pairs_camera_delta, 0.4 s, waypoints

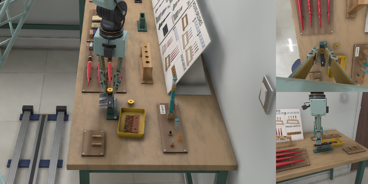R -112 -22 1853, -5 82 57, 99 13 -9, 25. Base. Camera 1136, 5 -82 -57

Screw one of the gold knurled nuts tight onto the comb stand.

position x=+0 y=+1 z=+0 rotation rx=-0.7 ry=+10.1 rz=+7.0 grip=-10 | base forward=+0 left=+0 turn_left=+0.0
